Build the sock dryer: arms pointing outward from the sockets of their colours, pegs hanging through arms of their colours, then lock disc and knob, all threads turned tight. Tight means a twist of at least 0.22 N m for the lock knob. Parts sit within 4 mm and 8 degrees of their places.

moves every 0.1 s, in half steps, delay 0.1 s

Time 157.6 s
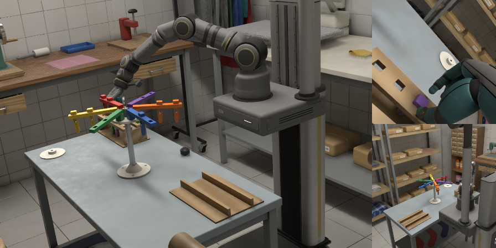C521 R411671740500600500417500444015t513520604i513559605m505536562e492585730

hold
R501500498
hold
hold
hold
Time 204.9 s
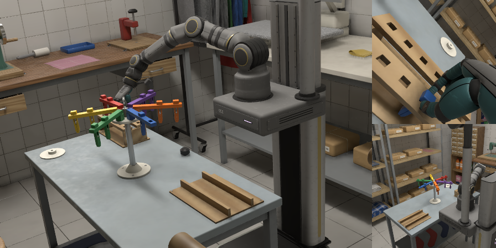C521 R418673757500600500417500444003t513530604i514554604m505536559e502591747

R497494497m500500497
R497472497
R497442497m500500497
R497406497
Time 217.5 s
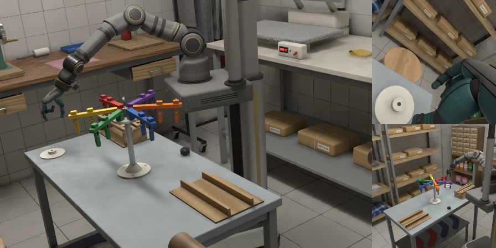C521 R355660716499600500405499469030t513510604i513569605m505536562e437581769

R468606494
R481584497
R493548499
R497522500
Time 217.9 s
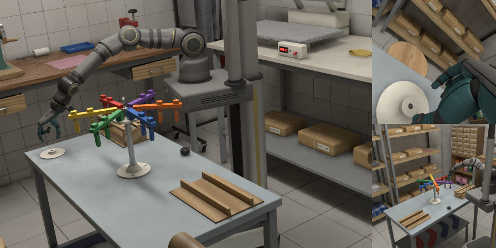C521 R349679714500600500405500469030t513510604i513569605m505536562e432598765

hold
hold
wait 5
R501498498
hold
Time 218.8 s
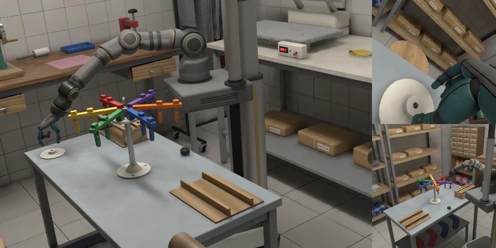C521 R348682714500600500405500469030t513510604i513569605m505536562e432601764

hold
hold
R500518503
R500536506501502498500
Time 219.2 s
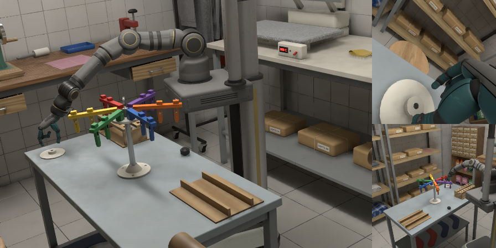C521 R349682714500600500405500469030t513510604i513569605m505536562e432601764

R500550506
R500546503
R500530503
R499514502
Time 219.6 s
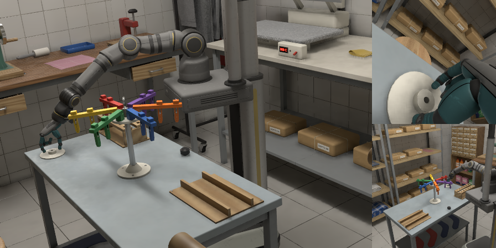C521 R349690714501600500405501470030t513510604i513569605m505536562e431606762

hold
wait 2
Rt500506500i500495500
hold
Ri500495500
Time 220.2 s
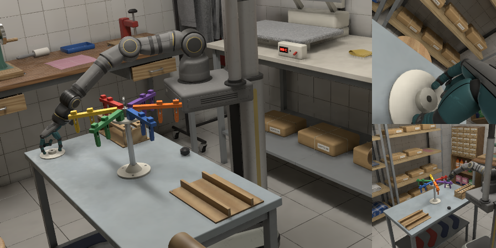C521 R349691714500600500405500470029t513511604i513569605m505536562e431607762

Rt500504500i500495500
Rt500504500i500496500
Rt500504500i500496500
Rt500504500i500496500
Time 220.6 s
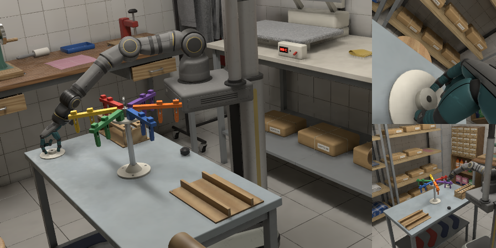C521 R349691714500600500405500470020t513516605i512563605m505536562e431607762

Rt500504500i500496500
Rt500504500i500496500
Rt500505500i500501500
Rt500503499i501497500
Rt500508498i501492499m500500498
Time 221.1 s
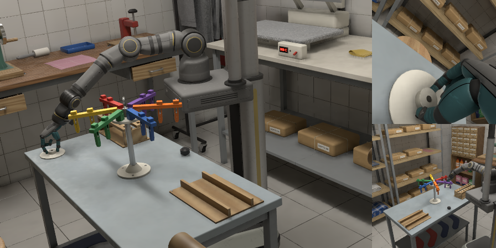C521 R349691714500600500405501470015t513520605i512560605m506536562e431607762

Rt501511497i502487497m500500497
hold
R503486500t501512497i502487497m500500497
R504460498i501488497m500500497
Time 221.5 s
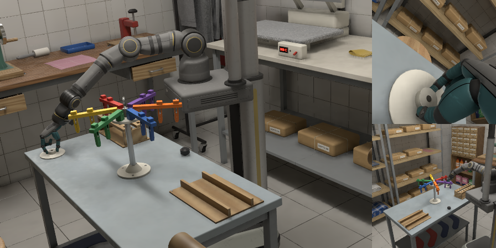C521 R348691714500600500405500470014t513521604i513558605m506536559e431607762

R511426494
R526398486500504500500m500500497e512408511
R545386473500506500500e523392504
R561384463500508500500e535388496
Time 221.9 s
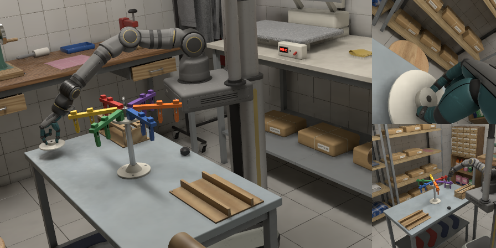C521 R352675712500600500404500471014t513521604i513558605m506536555e433593763

R572388454500510500500m500501498e545396489
R576392453500510500500e552406487
R579394450500510500500
R580394451500510497500
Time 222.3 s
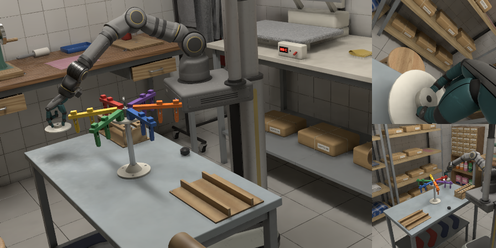C521 R363659705499600500403499476014t513521604i513558605m506537554e439579762

R582394449500510497500
R580394451500510497500
R579396450500510500500
R579396450500510500500
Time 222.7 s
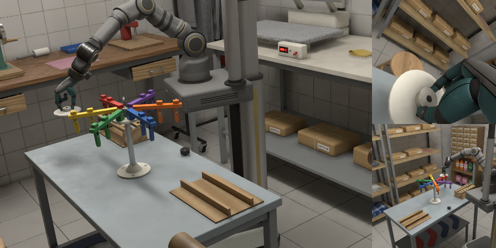C521 R378640696500600500402500482014t513521604i513558605m506537553e449566760

R583398448500512500500
R584402446500512500500
R590410443500512500500
R595420440501510498500
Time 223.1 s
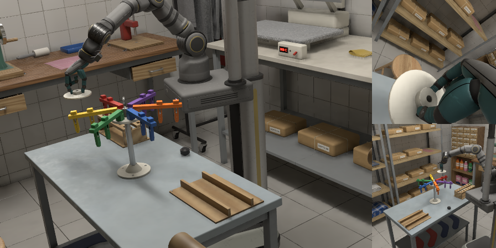C521 R394621685499600500401499490014t513521604i513558605m506537553e461558757

R601432437501510498500
R606446434500510500500
R610464429500512500500e523508459
R614480427500512500500
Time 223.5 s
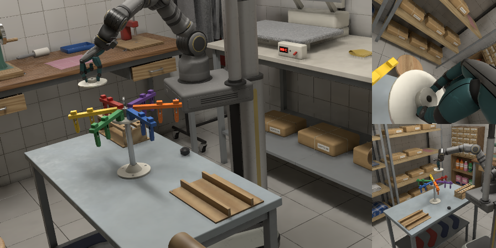C521 R410611675500600500400500496014t513521604i513558605m506537553e465557753

R613502429498510499500
R608524432500510500500
R587542446500508500500
R557554465
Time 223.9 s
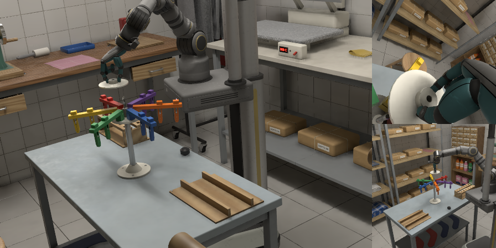C521 R430612662500600500400500502014t513521604i513558605m506537553e469560744

R527548484
R508528497
hold
hold
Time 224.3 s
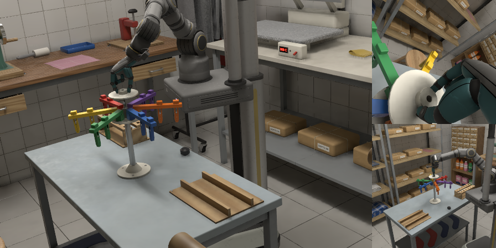C521 R436620659500600500400500504014t513521604i513558605m506537553e471564739

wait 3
R497498503
hold
hold
R497502503
R497506503498500499500
R496510502
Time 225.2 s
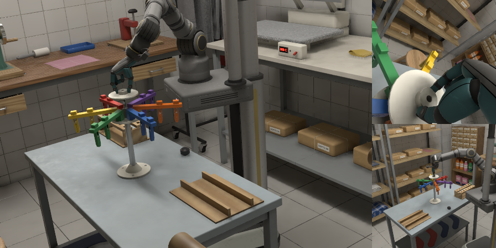C521 R436620659500600500400500503014t513521604i513558605m506537553e471563739

R496512502
R497514503497500500500
R497514503
R500512503
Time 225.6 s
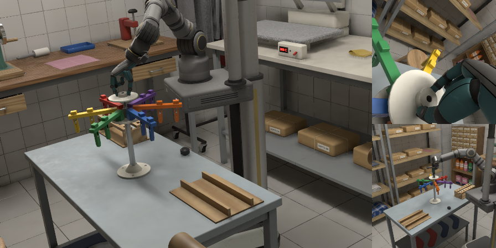C521 R435622659500600499400500504014t513521604i513558605m506537553e470564739

R499512502
R499514502
R499512502
R499512502
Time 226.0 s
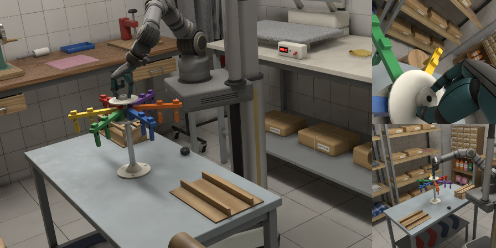C521 R435625659500600499400500504014t513521604i513558605m506537553e470564739

R499512502
R499512502
R500512503
R500512503
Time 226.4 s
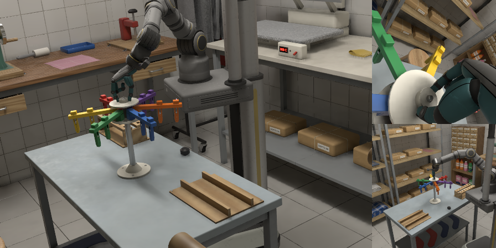C521 R435627659500600499400500504014t513521604i513558605m506537553e470564738

R499514502
R499514502
R499510502
hold
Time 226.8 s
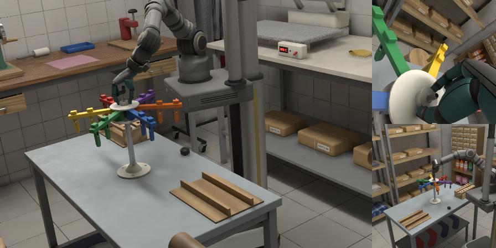C521 R435630659500600499400500504014t513521604i513558605m506537553e470565738

R499502502
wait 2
R499500502t501506499i501494499
Rt500499500i500499500
R497498503i500501500
R497494503t500498500i500502500
R497474503t500498500i500502500
R500448503t500498500i500503500
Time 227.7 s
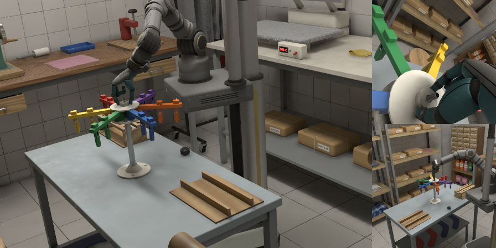C521 R435630659500600499400500503017t513519605i512560605m506537553e470565738

R505416504t500492500i500508500m500499503
R515398510500496500500t500491500i500508500m500499506
R544406528501488498500m500499506e521458543
R574434546501480498500m500500505e531444565
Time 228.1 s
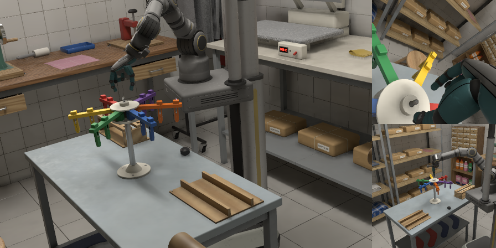C521 R437616660500600498400500502028t513512605i512568605m506536557e472562740

R594484559500474500500m500500504e540440575
R598530562502470501500
R589568557502468501500
R578590550501468498500
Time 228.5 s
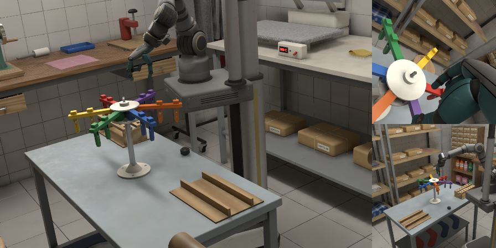C521 R453614669500600499401499486031t513509604i512569605m506536562e478552752

R568604544501470498500
R562612539501470498500
R558614537501470498500
R555616535501470498500
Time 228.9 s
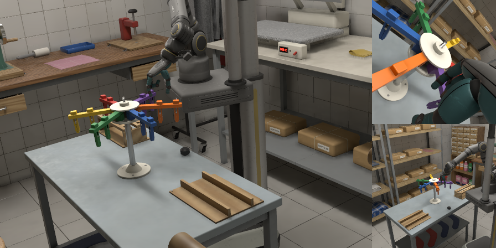C521 R466635678500600499406499466031t513509604i512569605m506536562e483549757

R555616535501470498500
R553618533500472500500
R550618534500472500500
R549618532500474500500e477538435
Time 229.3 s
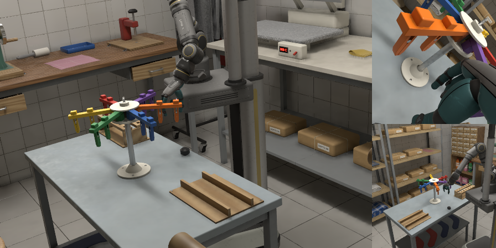C521 R475653683500600500413500452031t513509604i512569605m506536562e483550753

R543618527501476498500
R536614523500480497500
R524598515498486499500
R512576511
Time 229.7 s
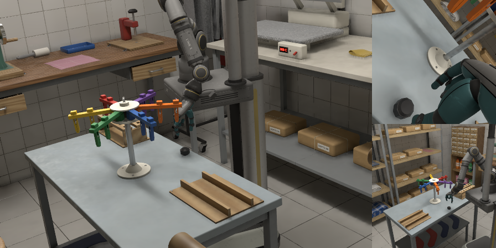C521 R482674687500600501420500440031t513509604i512569605m506536562e479558741

R505544504
hold
hold
hold
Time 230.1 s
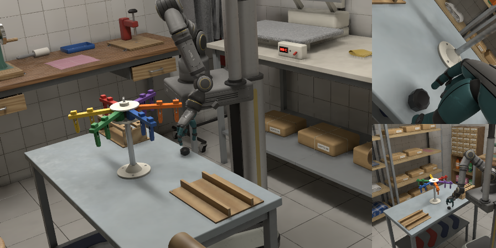C521 R484682688500600500421500438031t513509604i512569605m506536562e477566733

R486514495500478500500
R475530489500458500500
R475546492501458498500
R487548497
R496534502
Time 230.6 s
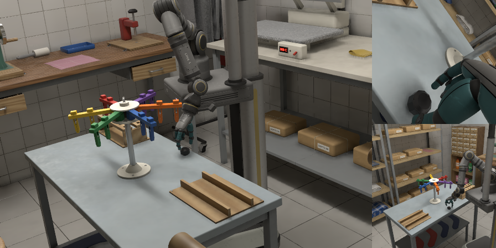C521 R481686686500600500434500425031t513509604i512569605m506536562e474568733

R499516502
hold
hold
hold
Rt500505500i500495500
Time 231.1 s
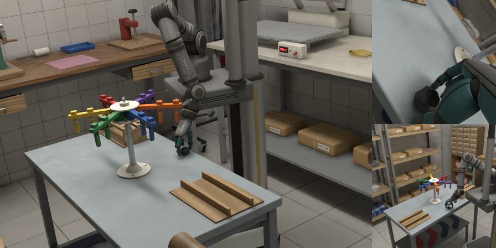C521 R480690686500600500436501423031t513509604i512569605m506536562e472572730

hold
Rt500505500i500495500
Rt500504500i500495500
Rt499504500i500495500
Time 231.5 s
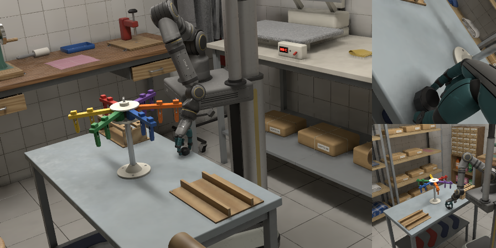C521 R480690686500600500436500423024t513514605i512564605m506536562e472572730

Rt499504500i500495500
Rt500504500i500495500
Rt500501500i500499500
Rt501505499i501495499m500500499
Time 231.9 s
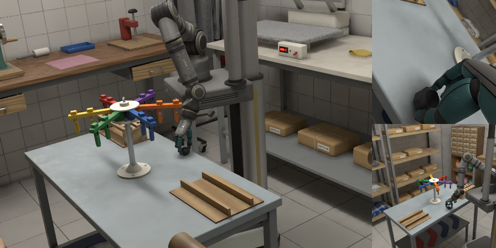C521 R480690686500600500436500423019t512517605i512560606m506536562e472572730

R499500502t501511498i502490498m500500497
Rt501514497i502487497
Rm500500497
R499484502t501514497i501486496m500500497
R497458500
R491424495499498502500m500500497
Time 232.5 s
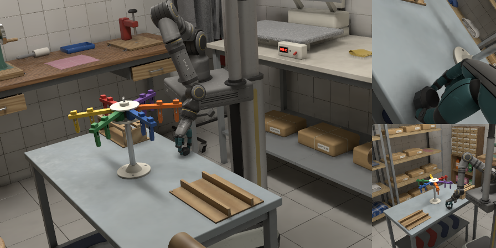C521 R480690686500600500436501423017t513518604i513559605m506536558e472571731

R481394491
R471376485500496500500
R462370480m500500498
R453368475500496500500
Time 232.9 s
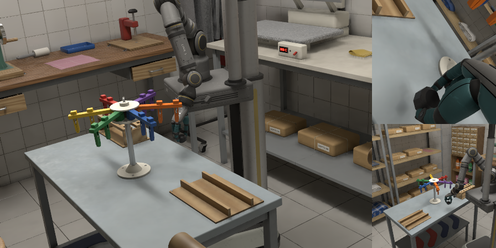C521 R477671684500600500437500422017t513518604i512559605m506536555e478555746

R450370472500494500500
R450370469500494500500m500501499
R449372471500494500500
R447372469500494500500
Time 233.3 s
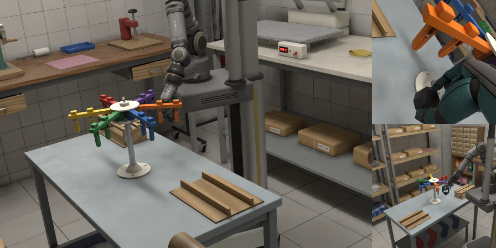C521 R470651680500600500439500421017t513518604i512559605m506537554e483548758

R446372471500494500500
R443374468501494498500
R440378466501494498500
R429388459500492500500
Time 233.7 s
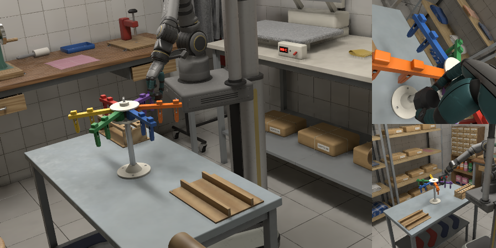C521 R461629674500600500441500419017t513518604i512559605m506537553e487546766

R418404451500492500500
R406438447500492500500
R399486443500494500500
R415528452
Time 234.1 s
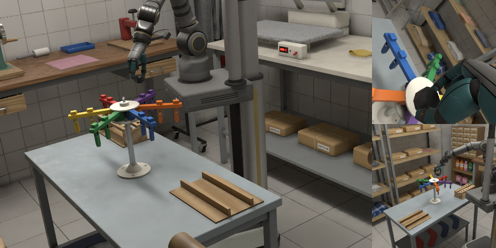C521 R445611665500600500446500416017t513518604i512559605m506537553e476549761

R443554468
R472552486
hold
R497512500
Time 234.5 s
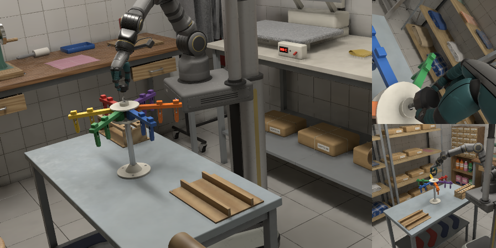C521 R435618659500600500446500416017t513518604i512559605m506537553e470553756

hold
hold
hold
R500500503
R500504503
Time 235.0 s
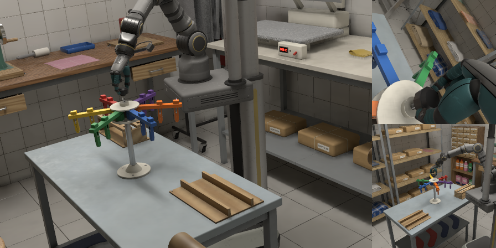C521 R435619659500600500446500416017t513518604i512559605m506537553e470554755

R500510503
R499512502
R499514502
R499512502
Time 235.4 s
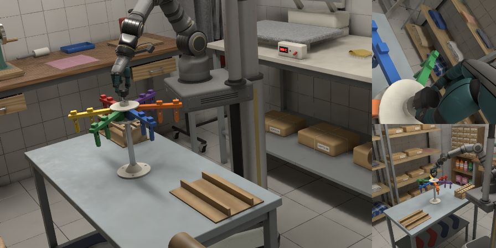C521 R435621659500600500446500416017t513518604i512559605m506537553e470554755

R500514503
R500512503
R500512503
R499512502
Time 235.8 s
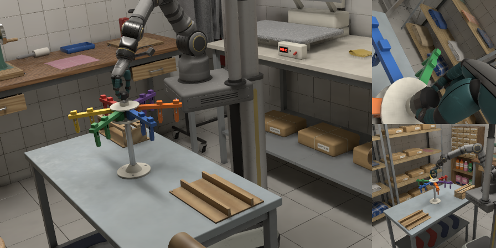C521 R435623659500600500446500416017t513518604i512559605m506537553e469554755

R500510503
R500506503
R499498502
R499498502
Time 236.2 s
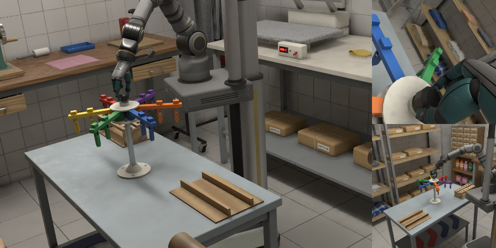C521 R435625659500600500446500416017t512519604i512559605m506537553e469554754

hold
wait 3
R500500503500506500500t501515496i503483496m500501499
R500500503500516500500t500517496i503482495
R500500503500538500500t501517496
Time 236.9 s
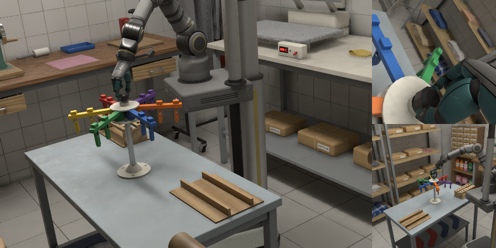C521 R435624659500600500446500416017t512519604i512559605m506538553e469554754

R502500501500562500500i503481495
R500500503500590500500
R499498502500608500500
R499498502500620500500
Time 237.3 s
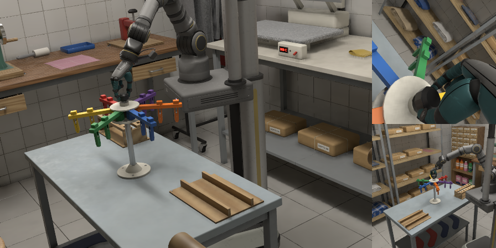C521 R435625659500600500422500437017t511519604i514560605m506538552e474554750

R499498502499624502500
R499498502500622503500
R500498500500616503500t504517496
R500498500502600501500
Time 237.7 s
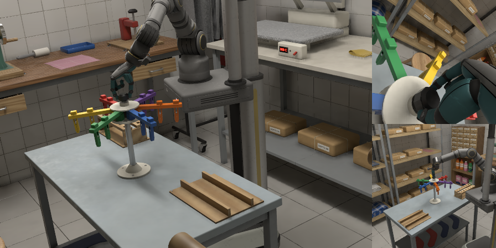C521 R435624659500600500400500505017t510519604i514559605m506538552e478563736

R502498501500580500500t506518495
R502500501500550500500
hold
hold
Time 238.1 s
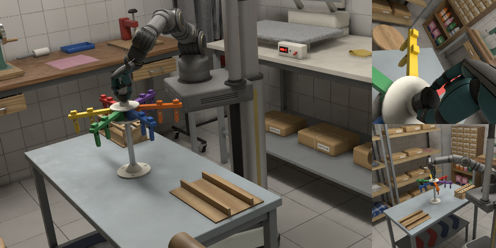C521 R435625659500600500416500553017t511519604i514559606m506538552e478579723

hold
hold
R500500500498496499500t502509499i500491498
R500500500498488499500t499500500i500499500
